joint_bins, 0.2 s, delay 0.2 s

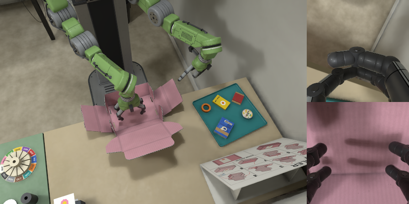R joints -23 9 51 46 131 134 62, 537 -6 826, 0 0 -100, -3 100 0, 81, tips 18 -48 146, 18 49 147, -18 48 146, -18 -48 146. L joints 24 -15 83 35 112 151 25, 423 372 844, -21 -1 -98, -39 92 8, 65, tips 18 -22 111, 18 -103 128, -18 -6 139, -18 5 139. Torso joints 664. Base. Camera 1039 -62 1826, -46 15 -88, 30 95 1

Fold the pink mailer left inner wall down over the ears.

130 125 141 125 119 141 117 115 128 134 128 128 122 128 128 122 128 128 134 128 115 123 142 137 132 132 120 58 128 140 135 128 147 126 128 128 128 128 128 128 128 128 128 128
